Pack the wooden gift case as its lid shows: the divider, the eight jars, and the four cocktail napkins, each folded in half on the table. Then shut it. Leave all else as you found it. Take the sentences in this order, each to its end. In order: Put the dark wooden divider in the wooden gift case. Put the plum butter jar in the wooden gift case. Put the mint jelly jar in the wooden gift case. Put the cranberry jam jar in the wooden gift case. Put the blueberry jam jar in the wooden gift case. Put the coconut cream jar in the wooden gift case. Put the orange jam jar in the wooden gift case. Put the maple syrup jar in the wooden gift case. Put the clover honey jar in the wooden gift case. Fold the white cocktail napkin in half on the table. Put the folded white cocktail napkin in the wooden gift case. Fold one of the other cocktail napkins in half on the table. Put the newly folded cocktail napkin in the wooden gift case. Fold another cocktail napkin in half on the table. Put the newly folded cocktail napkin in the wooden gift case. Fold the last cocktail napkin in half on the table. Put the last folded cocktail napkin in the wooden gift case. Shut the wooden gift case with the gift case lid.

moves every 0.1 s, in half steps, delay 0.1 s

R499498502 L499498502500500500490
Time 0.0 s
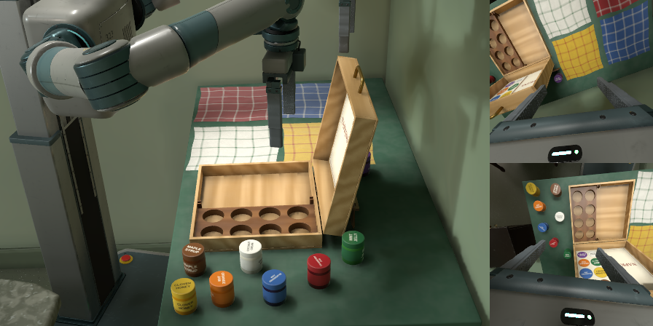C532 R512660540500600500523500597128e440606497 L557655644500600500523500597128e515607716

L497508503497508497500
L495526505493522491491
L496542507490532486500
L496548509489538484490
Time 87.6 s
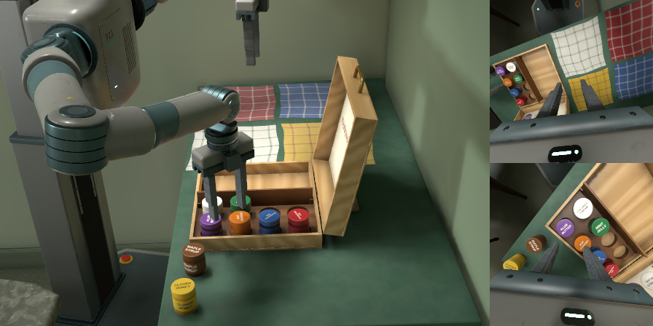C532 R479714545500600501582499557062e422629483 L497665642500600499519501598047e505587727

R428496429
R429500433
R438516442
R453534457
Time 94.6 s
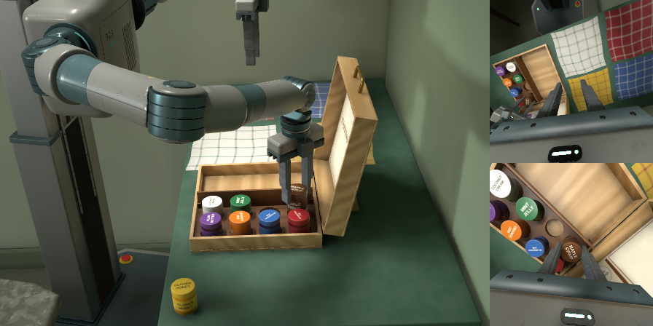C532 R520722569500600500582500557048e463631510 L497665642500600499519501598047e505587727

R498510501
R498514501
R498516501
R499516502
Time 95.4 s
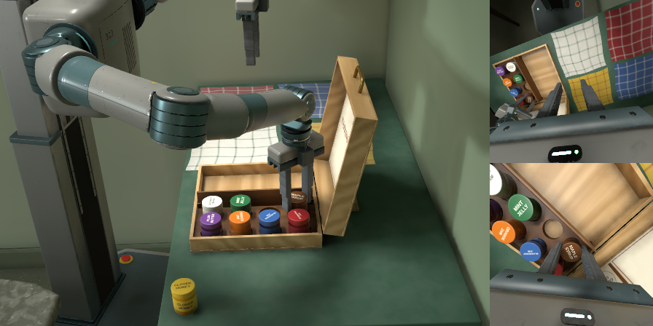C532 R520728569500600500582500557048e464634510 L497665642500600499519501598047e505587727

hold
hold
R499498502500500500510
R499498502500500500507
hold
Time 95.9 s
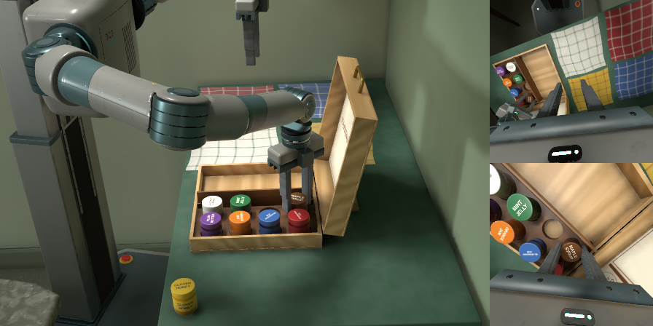C532 R520729569500600500582500557056e464635510 L497665642500600499519501598047e505587727

R498498501
R498496501
R498480501
R498464501
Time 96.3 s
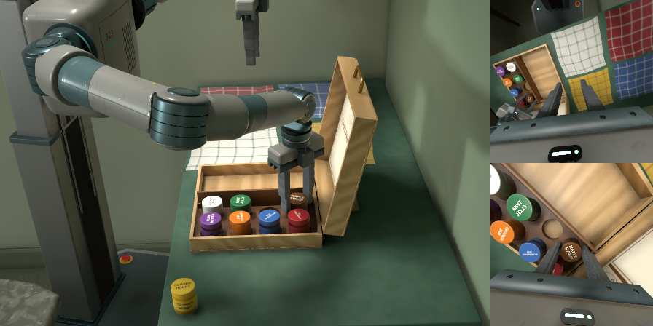C532 R520728569500600500582500557055e464635510 L497665642500600499519501598047e505587727

R498450501
R496450501
R498464501
R498482501
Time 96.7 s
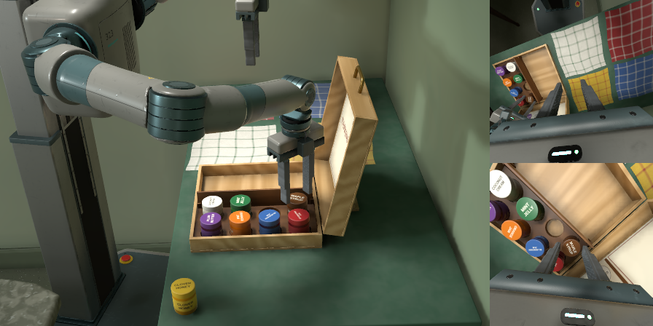C532 R520721569500600500582500557055e463631510 L497665642500600499519501598047e505587727

hold
hold
hold
R480488481499500498503e483492484
R462480459499500498505e461482465
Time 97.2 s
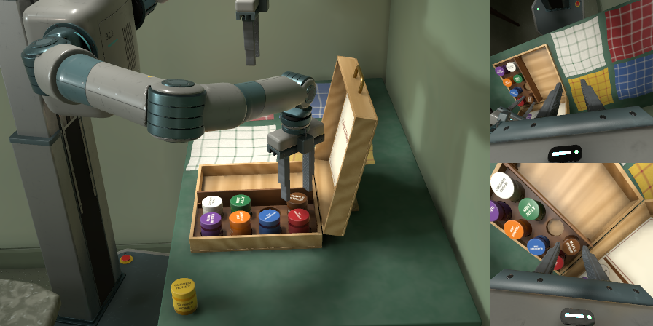C532 R520720569500600500582500557055e463630509 L497665642500600499519501598047e505587727

R447472442
R441474438
R437480432
R431490424
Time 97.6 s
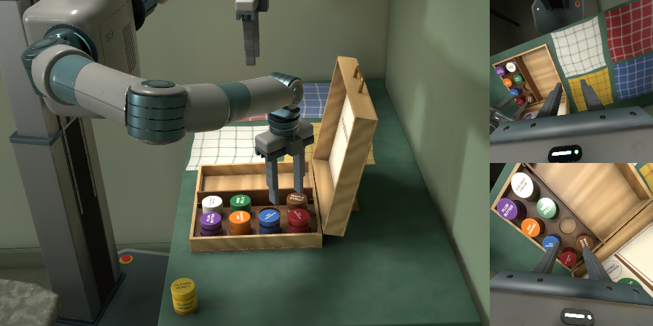C532 R512716560501600500582499557060e454627502 L497665642500600499519501598047e505587727

R427494419
R425496417501500502503
R425496417e407504449
R423498418e407504455
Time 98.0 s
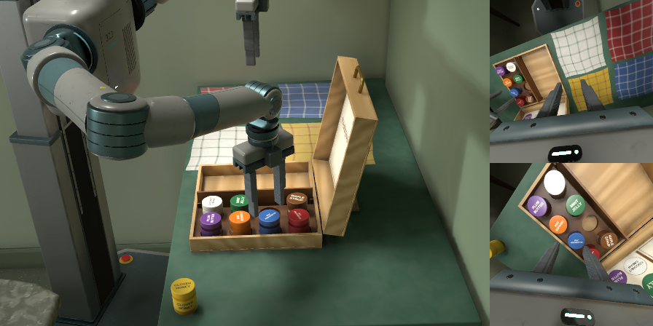C532 R500715546501600500582499557061e438628491 L497665642500600499519501598047e505587727

R425498417
R425498417
R425496417
R423496418
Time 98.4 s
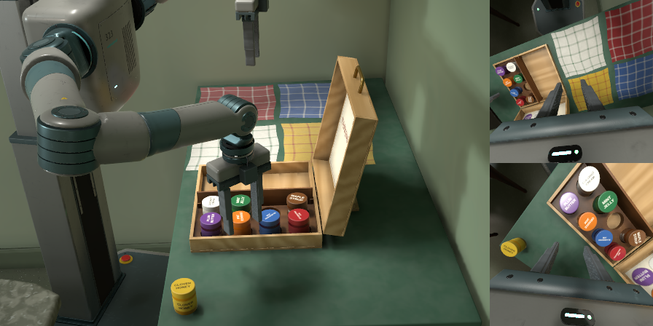C532 R487715531501600501582499557063e419629482 L497665642500600499519501598047e505587727

R423496418498500501503
R425496417
R425496417
R426498421
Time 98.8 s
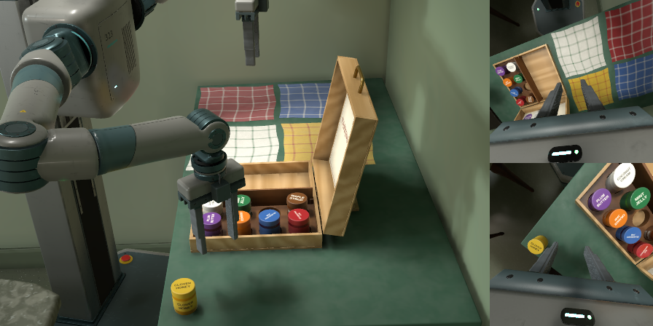C532 R474714516501600500582499557066e399632478 L497665642500600499519501598047e505587727

R435508431
R447518442
R453526451
R459526456
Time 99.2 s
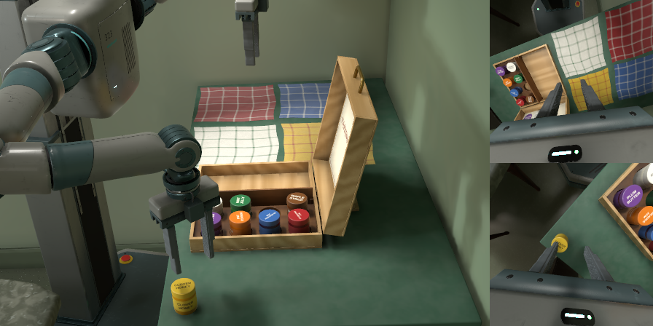C532 R463716503501600501582499557066e382636477 L497665642500600499519501598047e505587727

R471516469
hold
R495500497
hold
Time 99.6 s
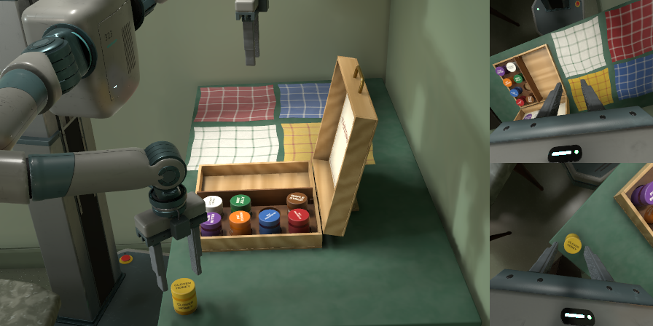C532 R457719497500600500582500557066e375638477 L497665642500600499519501598047e505587727

hold
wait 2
R499496504
hold
hold
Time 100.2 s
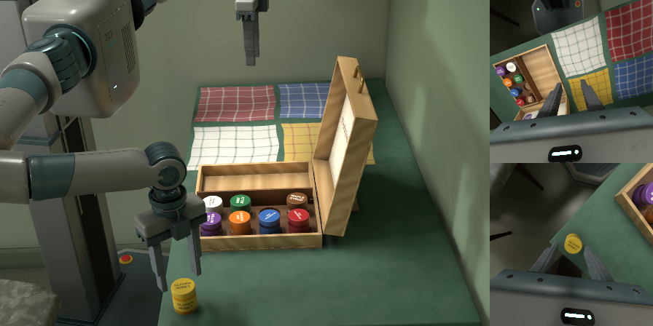C532 R457719497500600500582500557066e375638477 L497665642500600499519501598047e505587727

hold
R499512502
R499526504
R499538504
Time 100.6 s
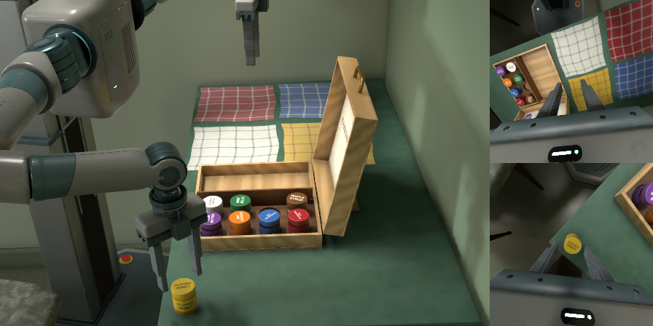C532 R457720497500600500582500557066e376638477 L497665642500600499519501598047e505587727

R501538504
R501538504
R501536504
R499524502
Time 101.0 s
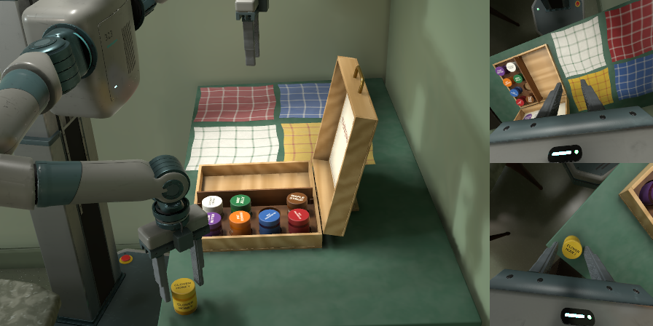C532 R458728498500600500582500557066e378639477 L497665642500600499519501598047e505587727

R499510502
hold
R499498502500500500493
hold
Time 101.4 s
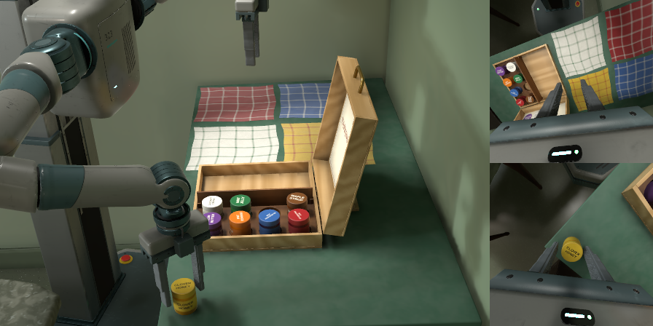C532 R458730498500600500582500557066e378639477 L497665642500600499519501598047e505587727

R499498502500500500493
hold
R499498502500500500493
hold
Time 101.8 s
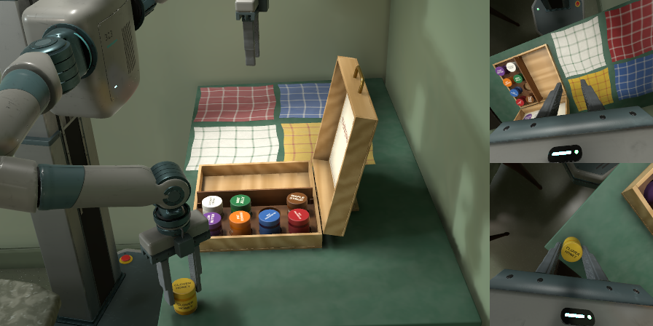C532 R458730498500600500582500557048e379639477 L497665642500600499519501598047e505587727

R499498502500500500493
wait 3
R499464502
R499432502
R502414508
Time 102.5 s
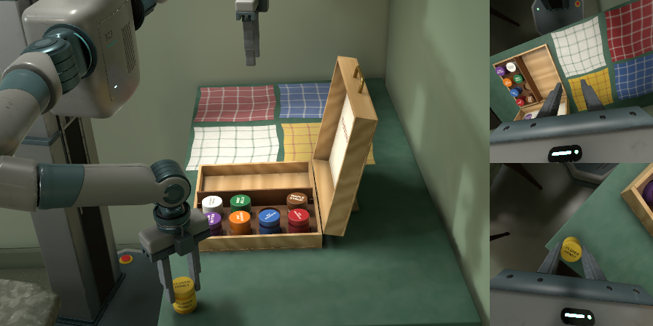C532 R458728498500600500582500557048e378639477 L497665642500600500519500598047e505587727

R506420513
R507430519
R513436525e522480498 Le501502498
R530456550
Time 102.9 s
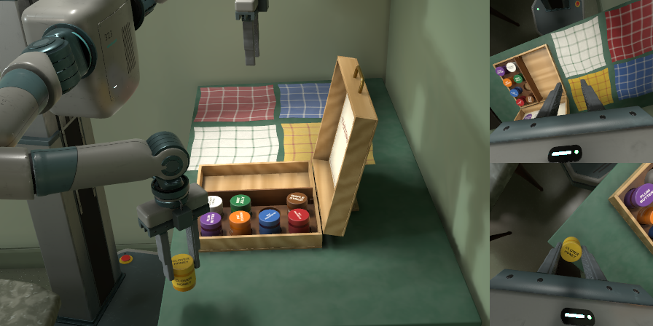C532 R459714500500600500582500557048e377638477 L497665642500600499519501598047e505587727

R549474578
R561490599
R566496608
R564496609e620470514
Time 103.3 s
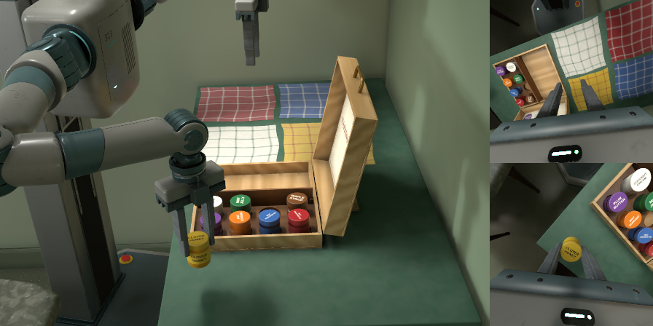C532 R468710513500600500582500557048e389633477 L497665642500600500519500598047e505587727

R564496609
R563494607
R566496608
R566496608
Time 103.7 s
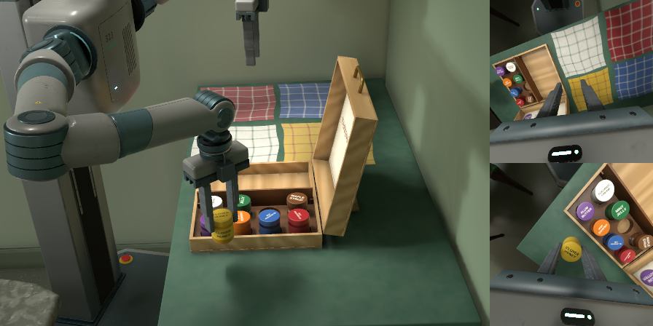C532 R479710531500600500582500557048e410628480 L497665642500600500519500598047e504588727

R566496608
R566496608e624484557
R563496607e619486562
R565496606e614486568
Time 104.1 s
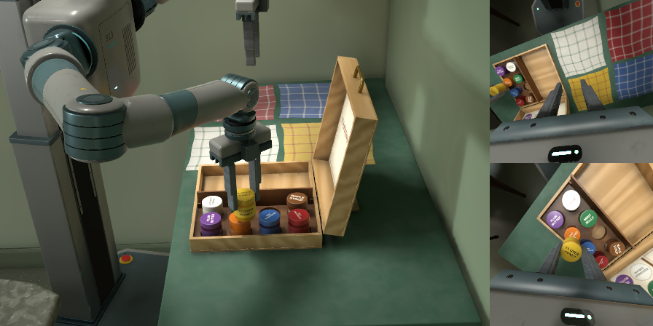C532 R491710550499600500582501557048e432626488 L497665642500600500519500598047e504587727

R562500603e607494572
R550510584
R533524559
R517536531
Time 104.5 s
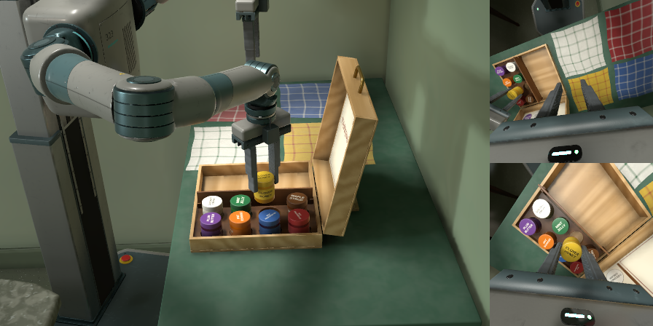C532 R502711567499600500582501557048e451624500 L497665642500600499519501598047e505587727

R505542511
R499544502
R498542501
R498528501
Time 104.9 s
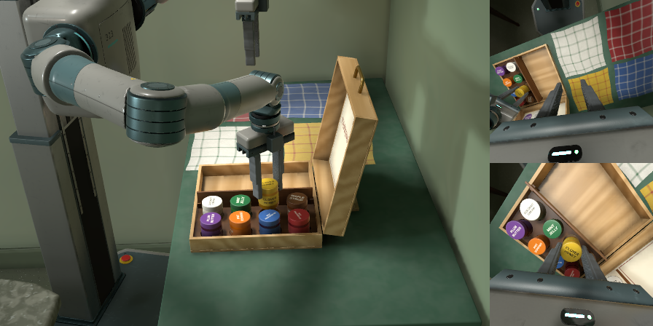C532 R503719569500600500582500557048e455628502 L497665642500600499519501598047e505587727

hold
hold
hold
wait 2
R498500501
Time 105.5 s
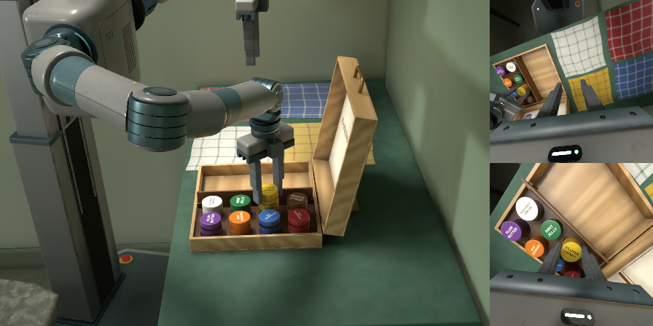C532 R503722569500600500582500557048e456630502 L497665642500600499519501598047e505587727

R498504501
R498506501
R500508500
R500510500
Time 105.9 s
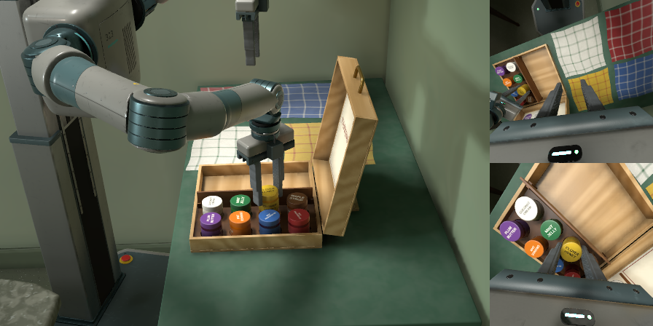C532 R503723569500600500582500557048e456631502 L497665642500600499519501598047e505587727

R498514501
R498516501
R498518501
R498518501
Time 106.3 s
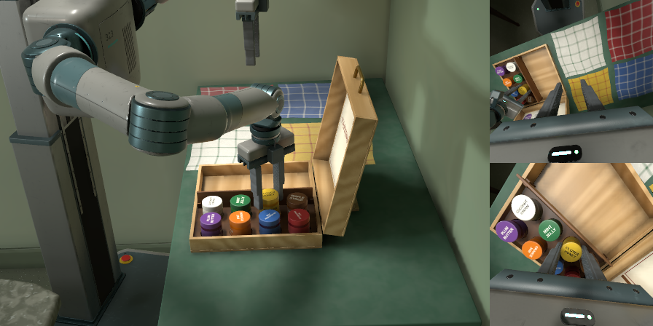C532 R503726569500600500582500557048e456633503 L497665642500600499519501598047e505587727

R499516502
R499510502
hold
hold
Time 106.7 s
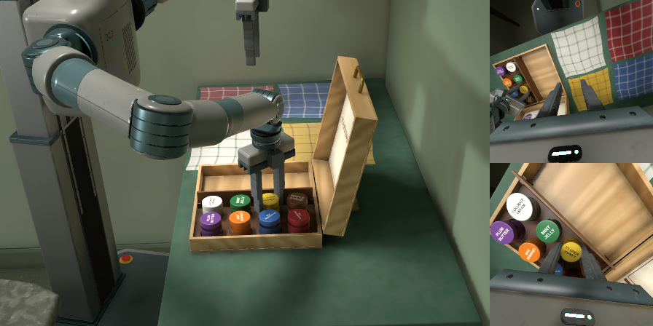C532 R503729569500600500582500557048e456635503 L497665642500600499519501598047e505587727

hold
R498498501500500500510
R498498501500500500507
hold
hold
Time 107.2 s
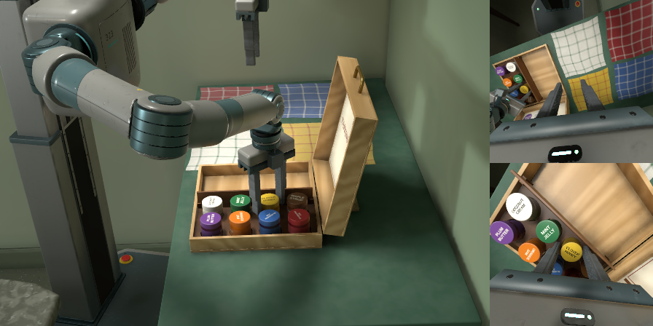C532 R503729569500600500582500557054e456635503 L497665642500600499519501598047e505587727

R498496501
R498480501e504484505
R498464501
R499450502
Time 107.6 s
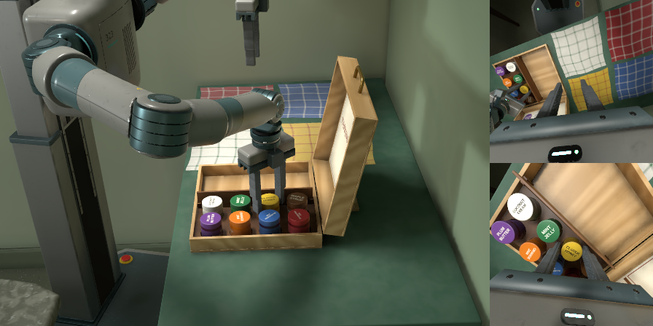C532 R503727569500600500582500557055e456634503 L497665642500600499519501598047e505587727

R497444503
R489430511
R480424518
R482440517
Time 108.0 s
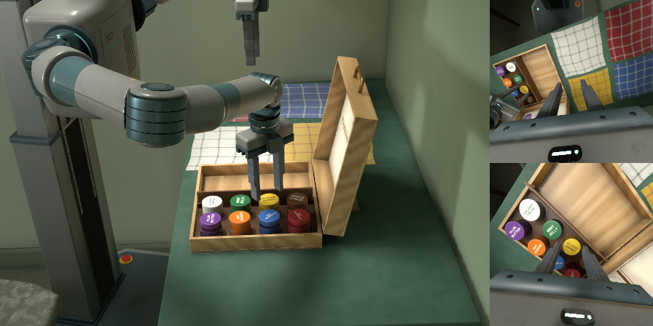C532 R502717570500600500582500557055e455628502 L497665642500600499519501598047e504588727

R488468510
hold
hold
hold
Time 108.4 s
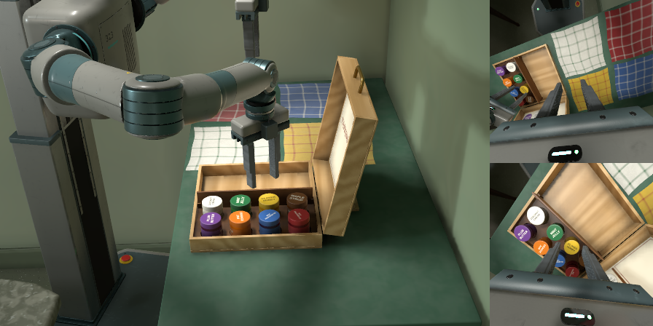C532 R501711571500600500582500557055e454624502 L497665642500600499519501598047e504588727

hold
hold
Re505496503 Le503498497
L498500501
Re505494503 Le507494496
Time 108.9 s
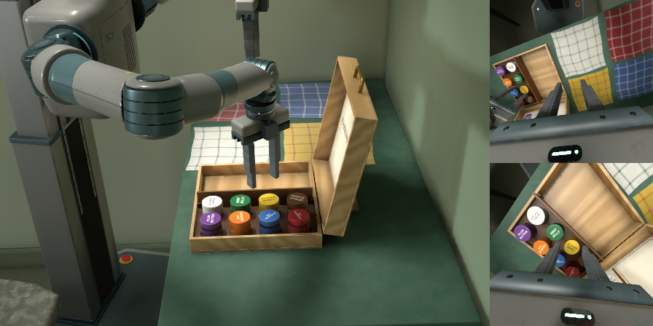C532 R501711571500600500582500557055e455624503 L497665642500600499519501598047e504587727

Re505496503 Le507494496
R498500501e507492502 Le509490495
Re507490504 L499500502e511488495
Re507488504 Le513486494
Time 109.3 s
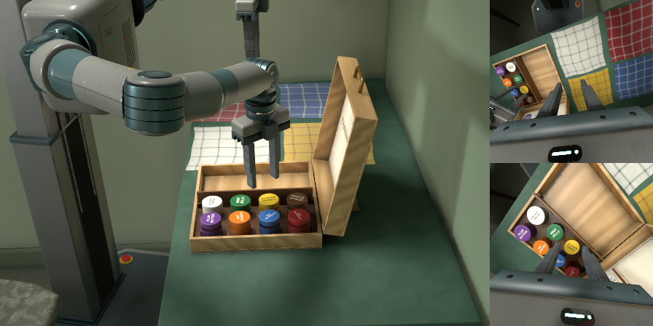C532 R501711571500600500582500557055e455623503 L497665642500600500519500598047e505586726

Re509486504 Le513484494
Re509486504 Le514484492
Re510482506 Le514480492
Re510482506 Le516480491
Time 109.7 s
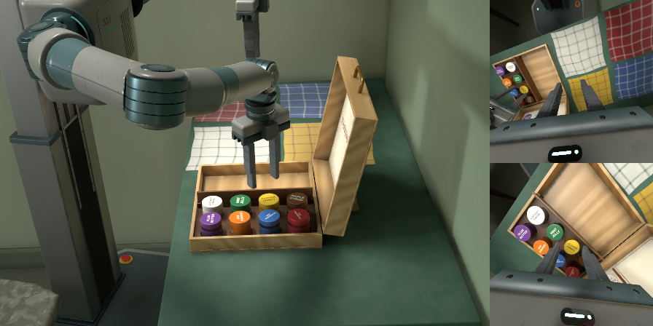C532 R501711571500600500582500557055e456620503 L497665642500600500519500598047e507582726

Re510480506 Le516478491
Re510480506 Le516478491
Re510480507 Le516478489
Re508480508 Le516480489
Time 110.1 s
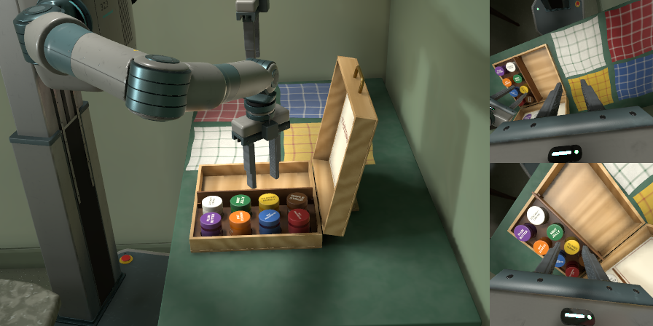C532 R501711571500600500582500557055e457616504 L497665642500600500519500598047e510578724

Re508482508 Le514480490
R499498502e508482508 Le514482490
Re508482508 Le514482490
Re507482509 Le512484492
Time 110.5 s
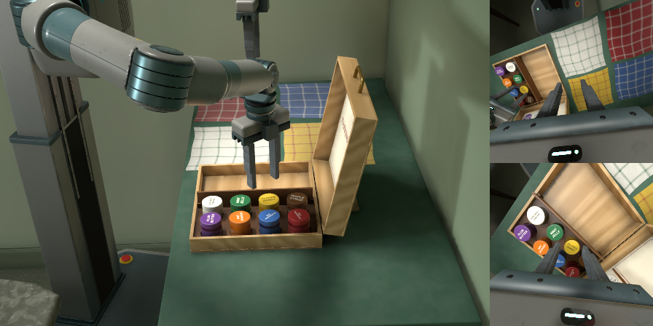C532 R501711571500600500582500557055e458612505 L497665642500600500519500598047e512574723

Re506484507 Le510486493
Re506488507 Le509490493
R498496501e504488505 Le509490493
Re504490505 L498496501
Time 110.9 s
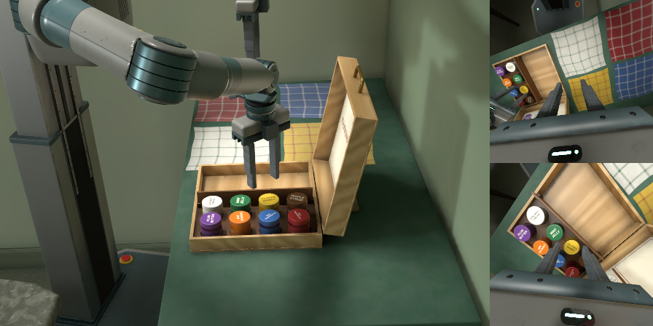C532 R501712571500600500582500557055e459609506 L497665642500600500519500598047e514571721

hold
Re504496505 Le503498497
hold
hold
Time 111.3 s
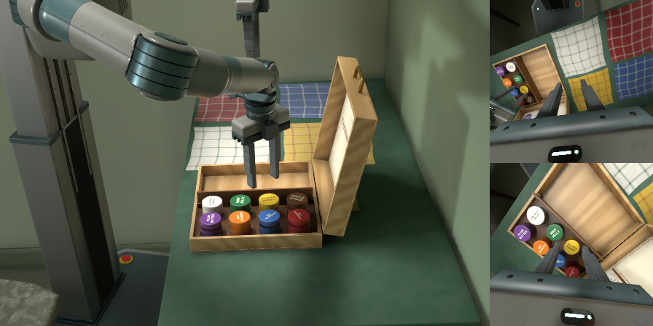C532 R501711571500600500582500557055e460608506 L497665642500600499519501598047e515569721

hold
hold
B500501500
B502511500
B506526499
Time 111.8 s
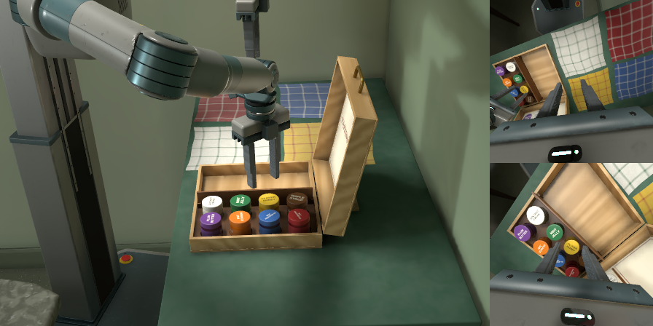C532 R501711571500600500582500557055e460607506 L497665642500600499519501598047e515569721

B509540499
B509546500
B508543501
B507532500
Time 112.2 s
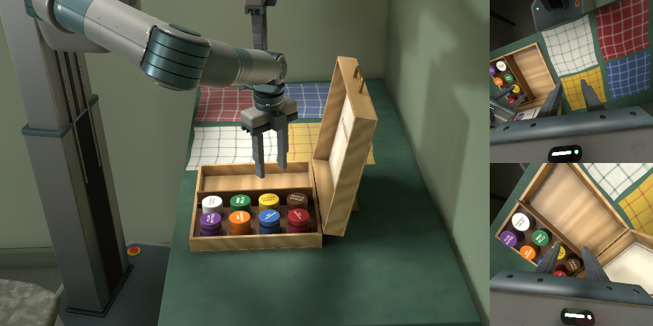C532 R507711585500600500582500557055e466607520 L504665656500600500519500598047e521569735

B504515500
hold
R492500486
hold
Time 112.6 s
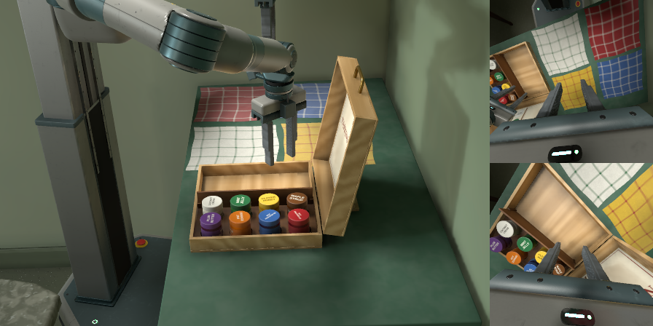C532 R511711594500600500582500557055e469607528 L508665665500600499519501598047e525569741

hold
hold
hold
hold
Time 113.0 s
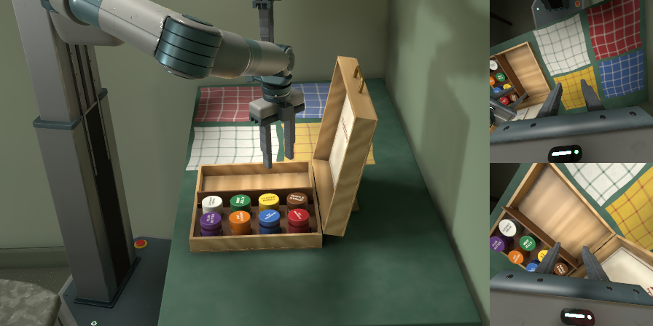C532 R511711592500600500582500557055e470607528 L507665663500600499519501598047e525569742

hold
hold
hold
hold
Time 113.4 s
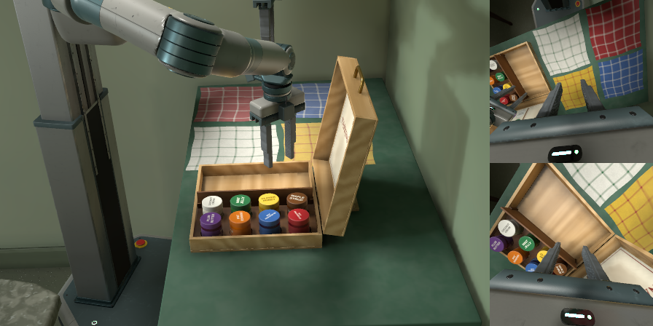C532 R511711592500600500582500557055e470607528 L507665663500600499519501598047e525569742

hold
R465496516500486500497 L501514504500494500497
R433496529500472500500 L503528503500490500500
R407494538500460500500 L503538503500486500500
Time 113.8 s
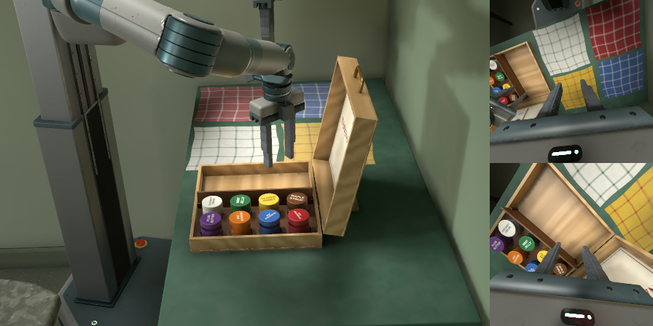C532 R510711593500600500581500559052e469607527 L508665664500600499518501598044e525569742

R404494541500458500496 L505540503500486500500
R402494542500456500500e506500507 L505540503500486500500
R402494544500458500500 L505542505500486500496
R404494543498458501500 L505542505500484500500
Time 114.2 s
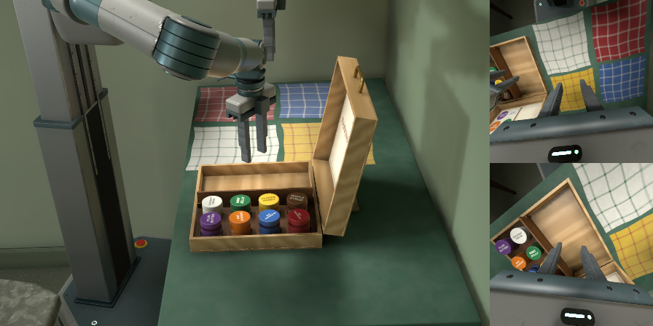C532 R493710600500600500564500577048e469608527 L509672664500600500510500600044e527574741

R405496545498458501497 L505542505499486498500
R421500559501462502500 L500546506499490498500
R438504575501466502500 L495550512e506530498
R452508588501470502500 L490554515
